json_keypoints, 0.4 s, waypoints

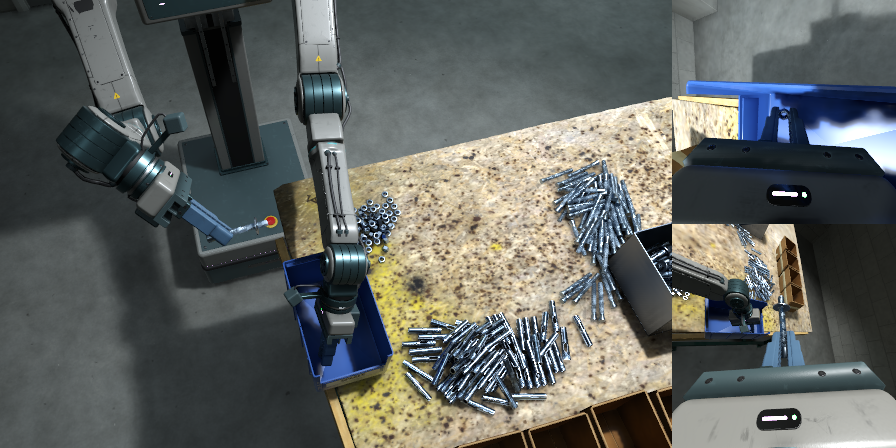R 787 -61 1278, 52 62 -59, 77 -4 64, 8. L 885 60 900, 48 -30 -82, -86 0 -50, 13. Camera 1210 -16 1999, -48 14 -87, 27 96 0
{"right": {"points": [724.1, -134.9, 1348.6, 776.2, -60.5, 1268.9, 797.8, -61.7, 1286.9]}, "left": {"points": [827.7, 96.3, 999.2, 870.7, 59.8, 892.0, 899.6, 59.8, 908.7]}}

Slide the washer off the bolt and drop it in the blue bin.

{"right": {"points": [723.7, -134.5, 1348.6, 779.1, -60.2, 1271.8, 794.4, -61.0, 1284.6]}, "left": {"points": [829.1, 94.6, 996.8, 861.3, 58.7, 883.1, 911.9, 59.3, 912.2]}}
